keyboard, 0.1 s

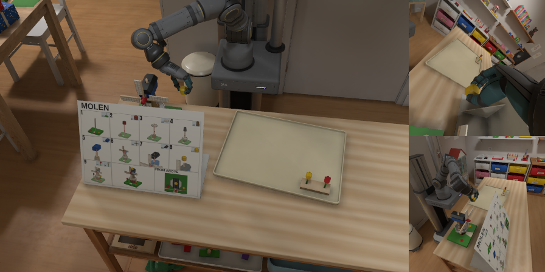R -110 821 943, 10 100 1, 86 -8 -50, 19, tips 13 23 104, 20 54 106, 5 54 105. Base. Camera 1055, -3 75 66, 100 5 0

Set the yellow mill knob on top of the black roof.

> a20 r6 w11 e2 j1 x15
